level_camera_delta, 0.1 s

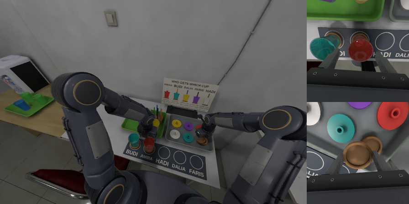R 339 703 351, 0 100 0, 94 0 33, 71. L -36 635 320, 0 100 0, 94 0 -33, 88. Base. Camera 789, 0 70 72, 100 0 0

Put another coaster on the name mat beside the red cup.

R450496487500491500494 L482489548500492500503 B500500500
